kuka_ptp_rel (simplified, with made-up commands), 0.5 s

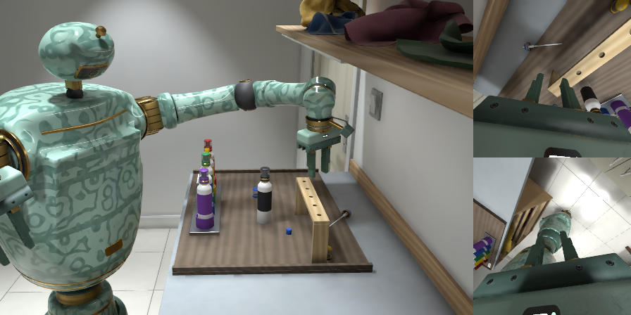R joints 105 94 -65 133 -103 124 14, 300 -341 214, 6 26 -96, -20 -94 -26, 32. L joints 110 49 -93 79 -133 125 -46, 559 366 159, 0 11 -99, -50 -86 -10, 34. Torso joints 302. Base. Camera 900 -699 570, -46 83 -32, 87 48 0

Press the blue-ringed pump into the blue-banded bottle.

L: PTP_REL {A1 -6.79, A2 -3.70, A3 4.74, A4 -14.13, A5 -4.39, A6 -2.98, A7 30.25}
